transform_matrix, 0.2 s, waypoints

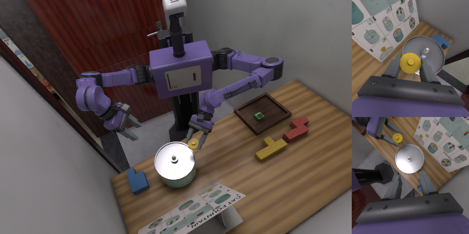R 535 -238 374, 11 42 -90, 97 -25 1, 48. L 542 -24 206, 56 -51 -66, -67 -74 0, 50. Base. Camera 976 -56 983, -61 -3 -79, 14 98 -14
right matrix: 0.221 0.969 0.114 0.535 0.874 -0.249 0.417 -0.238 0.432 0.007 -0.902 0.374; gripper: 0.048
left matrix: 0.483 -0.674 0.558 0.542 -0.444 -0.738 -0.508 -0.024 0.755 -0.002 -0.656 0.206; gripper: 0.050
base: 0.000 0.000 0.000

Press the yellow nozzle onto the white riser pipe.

right matrix: 0.237 0.965 0.114 0.535 0.870 -0.263 0.418 -0.238 0.433 0.000 -0.901 0.374
left matrix: 0.477 -0.681 0.556 0.560 -0.446 -0.733 -0.514 -0.117 0.757 -0.002 -0.653 0.216; gripper: 0.041
